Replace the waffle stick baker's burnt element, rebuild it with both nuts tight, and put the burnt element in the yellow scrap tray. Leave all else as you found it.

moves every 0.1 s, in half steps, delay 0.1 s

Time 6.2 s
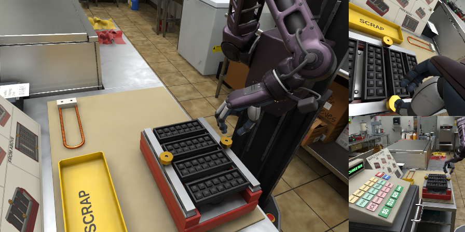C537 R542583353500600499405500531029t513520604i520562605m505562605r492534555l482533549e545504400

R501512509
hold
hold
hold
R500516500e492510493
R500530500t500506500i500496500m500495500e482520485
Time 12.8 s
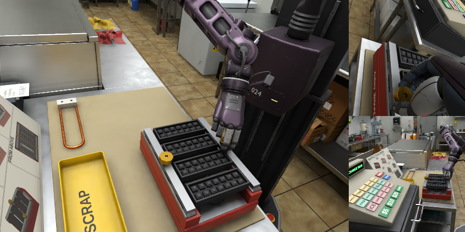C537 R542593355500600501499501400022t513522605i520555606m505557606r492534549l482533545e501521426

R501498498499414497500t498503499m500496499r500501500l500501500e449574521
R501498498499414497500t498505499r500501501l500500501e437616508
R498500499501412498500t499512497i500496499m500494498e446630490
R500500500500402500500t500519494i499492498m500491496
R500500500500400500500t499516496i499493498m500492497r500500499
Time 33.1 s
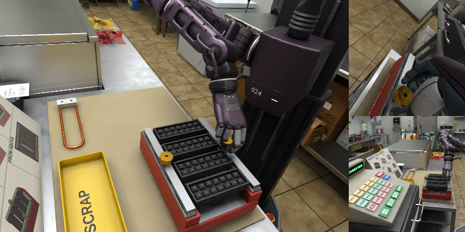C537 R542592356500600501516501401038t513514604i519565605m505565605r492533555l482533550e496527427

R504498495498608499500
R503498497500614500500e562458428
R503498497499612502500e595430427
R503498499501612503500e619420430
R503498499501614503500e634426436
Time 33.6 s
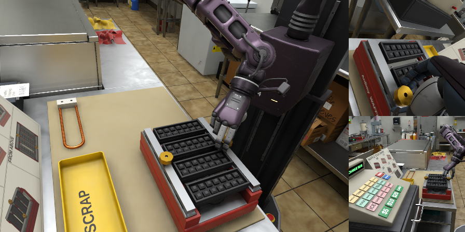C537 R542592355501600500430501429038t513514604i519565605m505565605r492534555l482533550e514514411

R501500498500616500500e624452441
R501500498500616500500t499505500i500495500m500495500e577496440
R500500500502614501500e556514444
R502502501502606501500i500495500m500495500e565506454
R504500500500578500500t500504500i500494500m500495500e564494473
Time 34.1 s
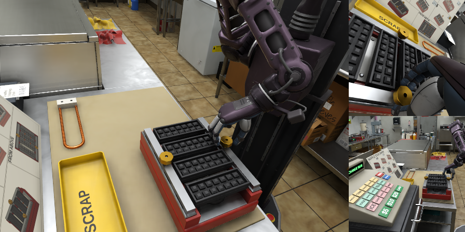C537 R541592355501600500402501519029t512518604i519560605m505560605r492534555l482533550e536510398

R504498500500538500500t501500500i500499500m501500500
R501498503502474501500t502515496i500492498m500493497r500500499l500500499e478504507
R501500503502420501500t504533486i498483494m499483492r500500498l500500498e430512525
R502500501500390500500t506545472i497475489m499475487r500500497l501500498
R500498500498386499500t505544472i497475489l501500498
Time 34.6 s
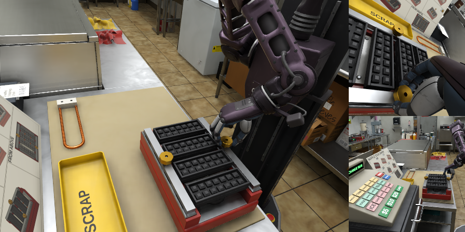C537 R542592355500600500400500491020t515524603i519556605m504556604r492534553l482533548e530511400

R502498501498386499500t505544472i498475489m500477488r500500498l501501498
R501498503500384500500t502541475i499476490m502479490r500500498
R501498503500384500500t499536480i500478492m502482492r500500498l500500498
R502498501500386500500t497532484i498484494m499484493r500500498l500500498e415532575
R503500499500386500500t498525490i495491497m498487495r500500498
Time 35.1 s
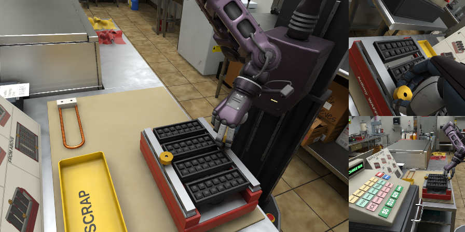C537 R542592355500600501453501412019t515524604i520555605m505556605r492534550l482534546e510514417

R500500500500390500500t497517494i499493498m500491497r500500498l500500498e437536568
R497500501501400498500t496512497i500495499m501493498r500501498
R498500499501412498500t496508497i499497499m500495498l500501498
R499500497500416500500t496505499i499499500m501496499e454560519
R500500496498416499500r500501499e438604504
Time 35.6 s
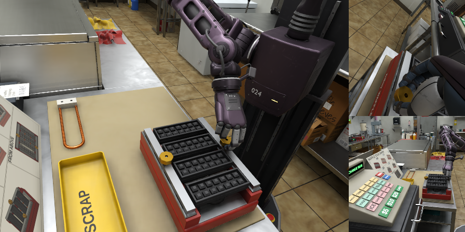C537 R542592356499600501528501404021t513522604i520555605m505557605r492534548l482534543e500521428

R499500497501414498500t498512497i499496499m500494498e442626488
R499502497501406498500t499522493i499492498m499490497l500500501
R501500498503398499500t499520494m499491497r499501500
R501500496501412498500t499508498i499496499m500496499r500501500l501500500
R501500496501444498500t500498500i500501500m501500500r500499500l500500499
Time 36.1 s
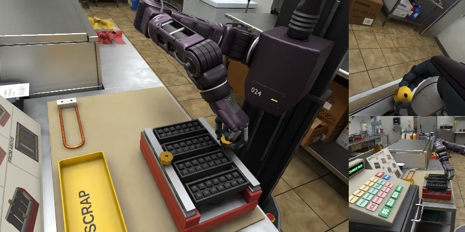C537 R542592356499600500588501453021t513523604i520555605m505557605r492536547l482535543e490546424

R503500497501474498500t499496500i500503500m501503500r500499500
Rt498494500i500505500m500505500
Rt498492500i500508500m500508500r500500502l500500501
Ri500506500m500505500r500499505l501498504
Rt500497500m500503500r500499504l500499503
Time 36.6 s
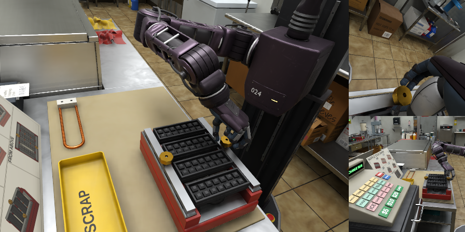C537 R542592355500600500595500470037t512514604i520564605m506565606r492534549l482534544e490551419

R502500501502512501500l501499505
R502500501501552503500r500500502e497468531
R502498501499588502500l501499503
R503496503498598499500r500500502e509422549
R504498501498598499500r500500502l500500501
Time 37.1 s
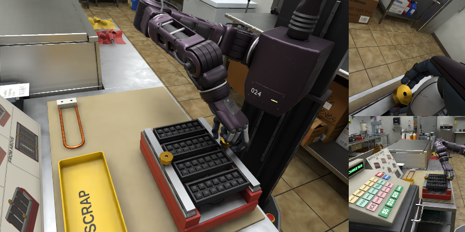C537 R541592355499600500570501429039t513513604i520564605m506565606r492534553l482533549e491541427

R504500500500594500500l500500501e534404517
R506500500501590498500r500500502
R504498500501594498500e531452482
R503498499500602500500
R501498496497610501500
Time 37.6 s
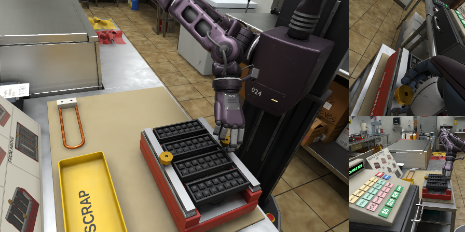C537 R542592356500600502495502400039t513513604i520564605m506565606r492534556l482533550e499525425

R503498497497612501500e566454429
R503498497500612500500e593438426
R503500499502614501500e618428428
R503500499501616503500e635430434
R503500499501614503500e621456442
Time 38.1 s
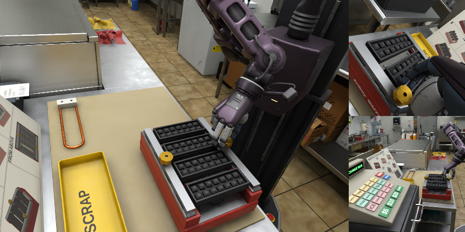C537 R542592355501600500420501439039t513513604i520564605m506565606r492534556l482533550e515513411

R503498499500614500500t500505500i500495500m500494500e572500442
R502500501500612500500e552514447
R500500500502602501500t500505500i500495500m500494500e560506457
R503500499502572501500t500504500i500495500m500494500e559496474
R504498500500526500500t500504500i500495500
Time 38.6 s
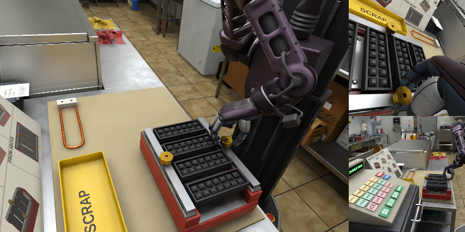C537 R541592355500600500404500528028t513518604i520559605m506559606r492534556l482533550e536510397

R501500503500462500500t500504500m500499500e468504511
R501500503500412500500t500503499m499496498e426508529
R500500500500388500500t501520494i498490497m499489495r500500498l500500499e445488547
R503500499500386500500t503532486i497483494m499483492l500500498e460476560
R504498500500386500500t504534485i498483494r500500497l501500498
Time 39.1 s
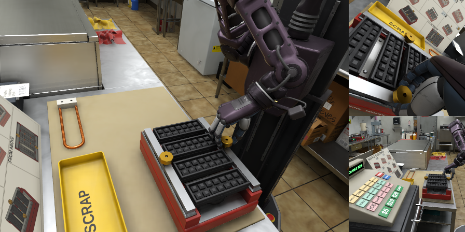C537 R542592355500600500405500468021t513522604i520556605m505555605r492534554l482533549e529507405

R504498500501386498500t504532486i498482494m500484494l501500498e398526564
R503498499501386498500t503529488i498483494m500485494r500500498l501500498e382550568
R503498499498386499500t503525490i497485495m500486495r500500498l500500498
R504498500498386499500t502521493i498489496m499489496r500500498l500500498
R504500501500390500500t502515496i499492498m499493498r500500498l500500498e441536563
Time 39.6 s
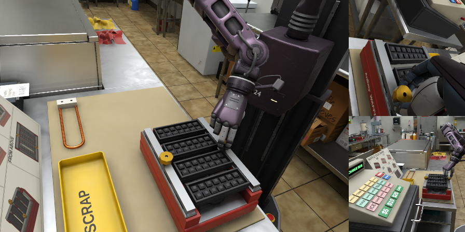C537 R542592355500600501475501403021t512522604i520556605m505555605r492533551l483533546e505517422

R504500501500402500500t502510497i499494498m500495498r500500498
R504498501500414500500t501507499i499495499m500496499r500500498l500501498
R504498500500418500500t500506499r500501498e451570515
R504498500500416500500t501509498i499493498m500494498e437614501
R501500503500412500500t501514496i499492498m500494498l500501499e445628487
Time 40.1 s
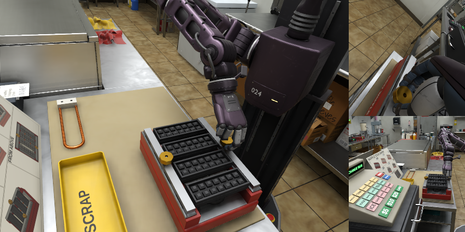C537 R542592355499600500544501410023t512520605i520556605m505556605r492534549l482534544e497525428

R501500503500402500500t501511498i500494499m501496499r499501499
R504500501500398500500t501509498i500495499
R504500501500418500500t500503499i500497499m500498499r500501500
R504500501500448500500t500499500i499501500m499500500r501499501l500499501
R503498503500478500500t500497500i499503500m499503500
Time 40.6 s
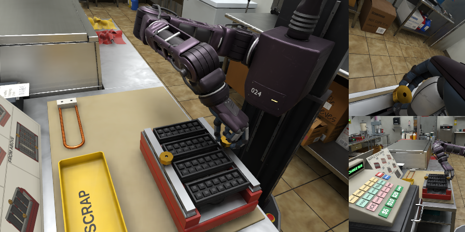C537 R542592355500600500594500467024t512520604i520557605m505556606r492535548l482534543e490550420

Rt500495500i499505500m500505500
Rt500492500i500507500m501509500r500500503l501499502
Rt500495500m501508499r499500503l501498502
Rm501504500r499499503l500500504
R503500499t501500500r499500502l500500503
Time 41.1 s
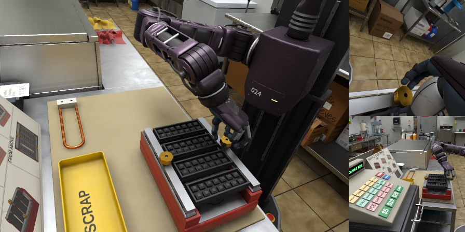C537 R542592356500600500595500470039t512513604i520564606m505566605r492534551l483532546e490551419

R503500499499520502500m500499500r500500502l500500502
R501500496499564502500r500500502l500500502e496460537
R503500499499596502500
R504498500500600500500r500500502e512412546
R504498500498596499500l500500501
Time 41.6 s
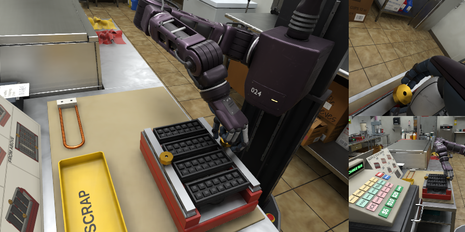C537 R541592355499600501567501425039t513514604i520565606m505565605r492533554l482533549e491540427

R504498500498590499500
R504498501500588500500
R504498500500590500500
R503500497500602500500
R503500497498614499500
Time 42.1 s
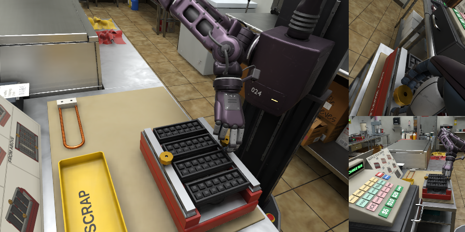C537 R542592355499600501503501400039t513514604i520565606m505565605r492533555l482533550e498525427

R503498497500618500500e570454424
R503498497500618500500t500505500i500495500m500495500e596440423
R503500499501618503500e628426429
R502500501501612503500t500505500i500494500m500495500e632436442
R502498501501586503500t500504500i500494500m500495500e599462459
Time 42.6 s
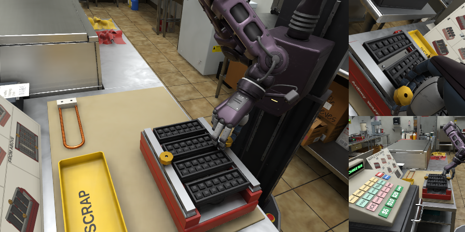C537 R542592355501600500412501453030t513518604i520560606m505560605r492533555l482533550e524509407

R503498499500544500500t500504500m500495500e555482480
R500500500500480500500t500504500
R500500500500426500500t500501499m500499499
R501500503500398500500t502523492i499488496m500490495r500501499l500500499e408524555
R502500501500394500500t504539481i498480492m499482491r500500498l501500498
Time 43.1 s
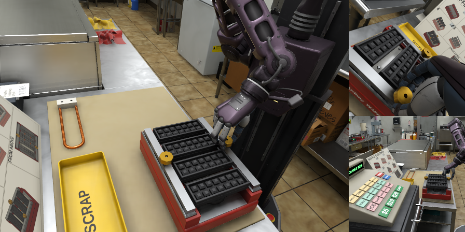C537 R542592355500600501425501434024t513521604i520556606m505557605r492533555l482533550e522508411

R502500501500394500500t505540480i497478491m499480491r500500497
R502498501500394500500t504539480l501501498
R500498500500400500500t503536483m501483493r500500498l501500498e439534562
R500500500501406498500t501529487i498483494m502486494r500500498
R501500498500410500500t499523492i499486496m502489496r500500498l500500498
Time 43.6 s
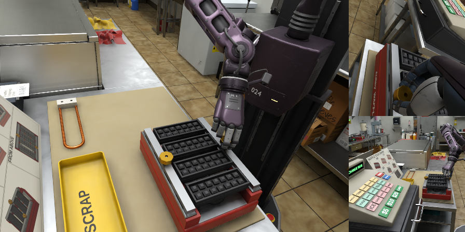C537 R542592355499600501504501400020t515523604i520555605m505556605r492533552l483533547e504517426

R503498499498418499500t498517494i498490497m500492497r500500498l500500498e452558520
R503498499498426499500t499511497i498494498m500495498l500500499e438592510
R501500498501446498500t501504499i499498499m500498499r500500501l500500501
R501500498500466500500t501500500i500501500m500501500
Rt500497500i500503500m500503500
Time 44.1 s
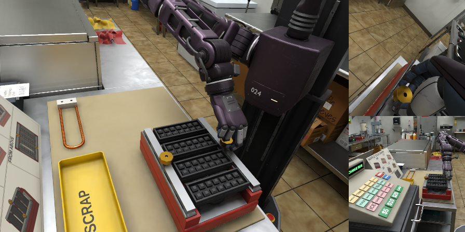C537 R542592355500600500555500417024t515520604i521557605m505557605r492533551l482533546e494532428

Rt499495500i500505500m500505500
Rt499492500i499509500m501510500r500500502l500500501
Rt498494500i499506500m501506500
Rt499497500l500500501
R502498501500520500500t499500500m500499500r500500502l500500501e514472503
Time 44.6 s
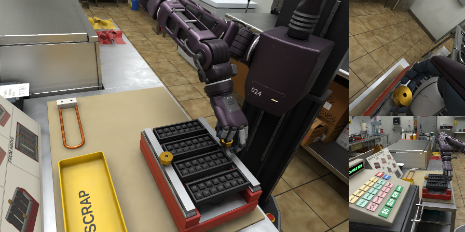C537 R542592355500600500557500418040t513513604i520565605m505565605r492533553l482533547e493533428

R502498501500550500500l500500501
R503498503502574501500l500500501e539434498
R506498502502586501500r500500501l500500501e527464485
R503500499500592500500t500505500i500495500m500496500r500501501l500500502
R501498496498598499500t500510500m500495500
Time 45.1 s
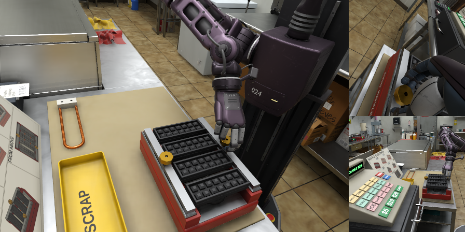C537 R542592356500600501500501400037t513514604i520564605m505564605r492533555l482533549e500522426

R503498497498598499500t500505500i500495500
R503498497499578502500t500504500i500495500m500495500
R503500499499548502500t500498500i500495500m500495500
R502500501500488500500t500501500i500499500m500499500e495500507
R502500501502434501500t501508498i499498499m500499499r500500499l501500499
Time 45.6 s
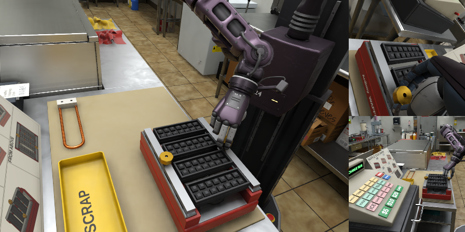C537 R542592355500600500453500412026t513519605i520557606m505557605r492534555l482533550e507518417

R501500503502402501500t501514497i499496498m500496498r500500497l501500498
R501502503500394500500t501511497e454536557
R502500501499400497500t500510498i499493498m500494498l501500498
R503498499499408497500t500511497i499492498m500493498r500500498l500500498e463552524
R503498499500412500500t500513497i499491498r499500498e449596504
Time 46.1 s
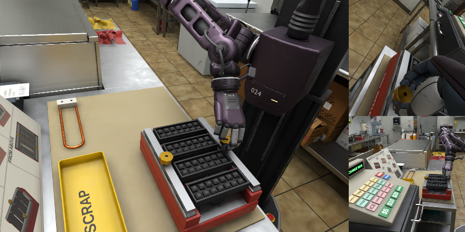C537 R542592356500600501535501406023t513522604i519558605m505558605r492534552l483533548e496527429

R501500498500406500500t501515496i499491498m500492497r499500498l500500498
R500500500500400500500r500500498l500500498
R502500501500396500500t500517495i499489497m500491497r500500498
R504498500498406499500r500501498l500501498
R503494499498444499500
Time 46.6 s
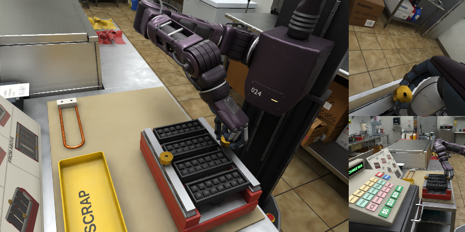C537 R542592355500600500592500462022t512522604i520557605m505557605r492534549l482533545e490549421

R502492501500480500500
Rt502515496i499491498r500501498l500501499
Rt501511497i499493499m500494498
Rt502511497l500501499
Rt502512497r500501499
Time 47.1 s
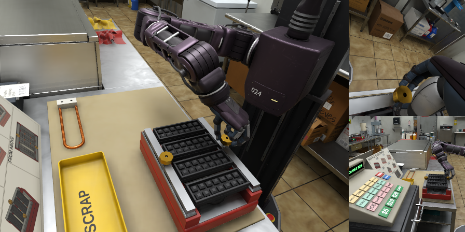C537 R541591356500600500595500470022t512522604i520557605m505557605r492535547l482535543e491550419

R503498499
R502486501
R497470501500502500500
R473462504500508500500
R443464510499518502500
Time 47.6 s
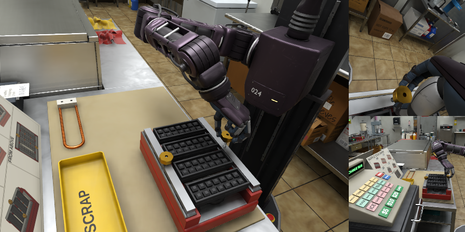C537 R539586356500600500595500468023t512522604i520557605m506557605r492536547l482535543e490548421

R413474516499526502500e484492558
R396486520500530500500t502514497i499492498m499493498e483496566
R389498521500530500500t502516495i499491497m499492497e484508563
R387506521500532500500t502518495i499490497m499491497e487512561
R388514519502532501500m500492497e491514552
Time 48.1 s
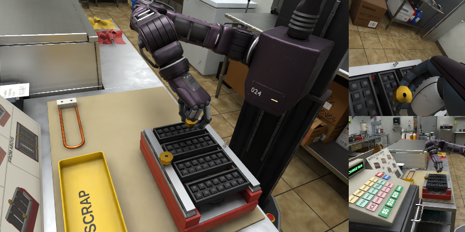C537 R513583361500600500584500445022t512522604i520556605m505556605r492536547l482535543e487549436

R391520520502532501500
R391526520501532503500
R390530519499532502500
R394538519499530502500
R399546517499528502500e497520518
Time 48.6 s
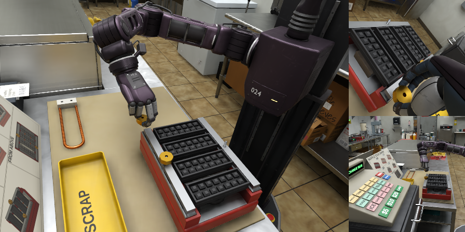C537 R485591366501600500566500425022t512522604i521556605m505556605r492536547l482535543e485554445

R405558517501528503500
R413570516501526503500
R434580511499520502500
R457580507499512502500
R480564503499506502500
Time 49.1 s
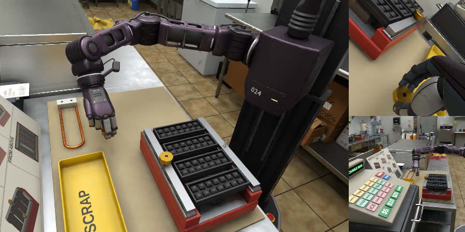C537 R466606370500600500551500414022t512522604i521556605m505556605r492536547l482535543e484560446

R496542500t502516496i498492498m500494498
R503522499t501507498i499497499m500497499
Rt500499500i500501500m500501500
Rt500497500i500503500m500503500
Rt500495500i500504500m500505500
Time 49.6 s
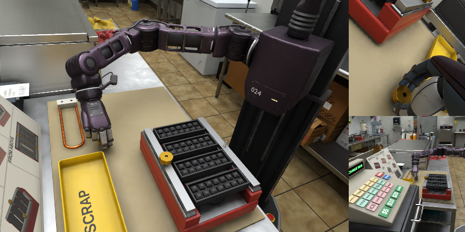C537 R464615370500600500549500413025t512520604i521558605m505558605r492536547l482535543e484565445

Rt500493500i500508500m500508500r500499503l500499502
Ri500506500m500506500l501498503
Rt500497500m500503500r500498506l500498504
R503492499l500499502
R504474500500502500500i499500500r500500503l500500501
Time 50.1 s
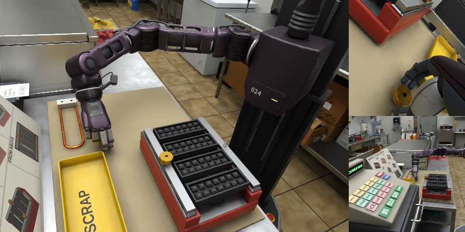C537 R464615370500600500549500413038t512514604i521565605m505565605r492534551l482533546e484565445

R510458495500512500500r500500502l501500501e501474509
R520454486500530500500r500500502e501462520
R531458480500548500500l500500501e502464529
R537460476500560500500r500500502l500500501
R541464473500566500500l500500501
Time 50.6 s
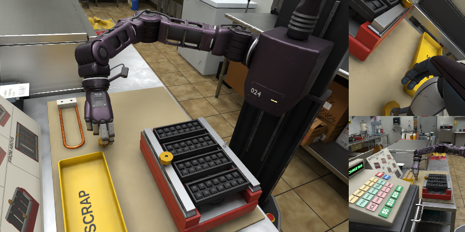C537 R469605367500600500527501404038t512514604i520565605m505565605r492534555l482533548e485559449

R543468472500568500500l500500501
R544470470498568499500l500500501
R544472470498568499500l500500502
R542472469500568500500e509452465
R542474469500568500500e512452453
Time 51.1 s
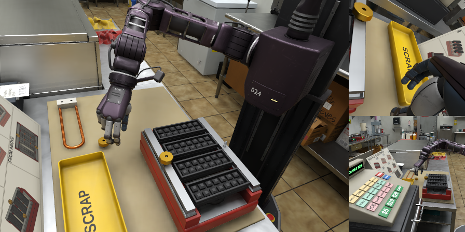C537 R479597359500600501464501407038t512514604i520565605m505565605r492534556l482533550e487546448

R542474469500570500500
R541476471498570499500
R542476469498568499500e526454427
R544478470500568500500e543434416
R544478470500568500500e561420410
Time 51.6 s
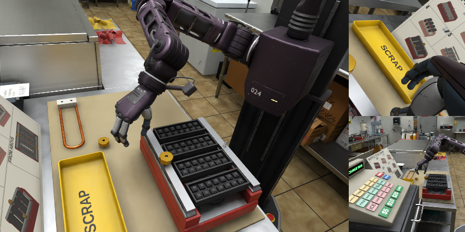C537 R489592351500600500418500442038t512514604i520565605m505565605r492534556l482533550e492534430

R543478472500568500500e577418407
R543480472500568500500e587428409
R541480473500568500500e590446412
R541482471500568500500e593460414
R543484472502568501500e596474417
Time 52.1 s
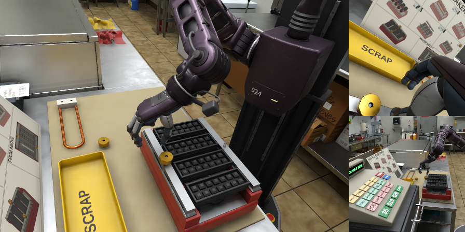C537 R499587344501600500400501499038t512514604i520565605m505565605r492534556l482533550e513518408

R541488473502562501500e592488424
R533496476500550500500e577498440
R524502483500534500500e558502456
R513502494500518500500e532502478
R504500500
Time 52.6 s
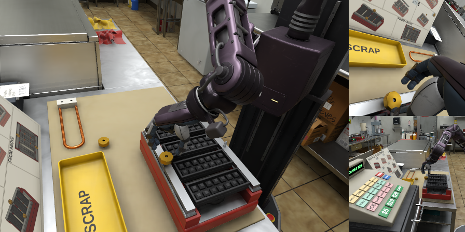C537 R506586339500600500407500536038t512514604i520565605m505565605r492534556l482533550e529516395

hold
hold
R503516499
R503530499t500505500i500494500m500495500e483518494
R503536499i500490500m500491500e479522492
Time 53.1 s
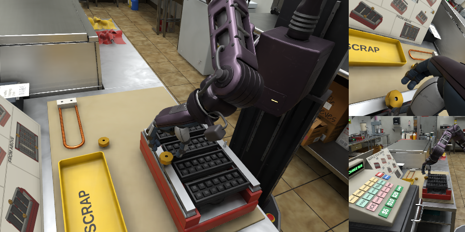C537 R506588339501600500407500537038t512514604i520565605m505564605r492534556l482533550e530517394

R502528501i500495500m500496500e482516495
R502516501t500504500i500495500m500496500e493510497
R504506501500492500500t500504500m500497500e492502505
R502500501499456502500e472492528
R502498501500418500500t501510498i500494499m500496499r500500499l500500499e447484554
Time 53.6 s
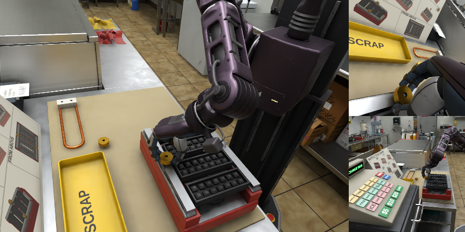C537 R506593339500600500404500527025t512520605i520557606m505557605r492534556l482533550e525520394

R502498501500394500500t503530488i498484494m500487494r500500497l500500498
R504498501498390499500t506543476i497476489m499480489l501500498e411512579
R504498500498390499500t504538481i497479492m500483492l501500498e401532584
R500498500498390499500t504534484i497478492r500500498l501501498
R500498500500392500500t503527489i498483494m504490496r500500498
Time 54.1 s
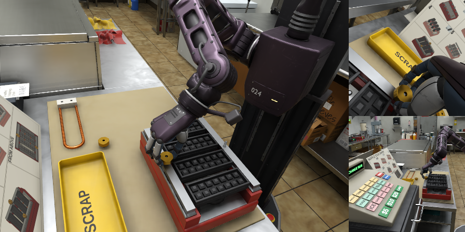C537 R506593339500600500422500438020t513523604i520556605m504554604r492534553l483533548e505523414

R504498500500392500500t502525490i498485495m500490496r500500498l500500498e445534569
R504498500500394500500t501519494i498488497m500493498r500500498l500500498
R504498500500398500500t501512497i498491498m500496499r500500498
R504498500500404500500t501508498i499493498m501497499r500500498l500500498
R504498500500404500500t501506499i499494499m501498500r500500498
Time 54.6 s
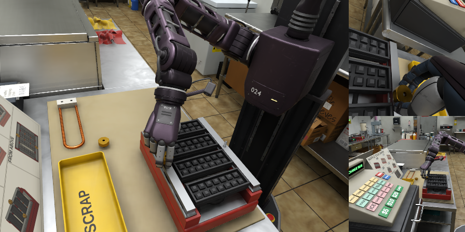C537 R506593339500600501499501400022t512522604i520556606m504555605r492534550l482534545e493534426

R504498501500400500500t501505499i499495499m501499500r499501499l500501499
R502498501500396500500i499494499
R502500501498390499500i499494498m500498499
R503500503498388499500t501507498i499493498m500497499r500501500e518544430
R503500503498404499500t500504499i499496499m500498499e530510428
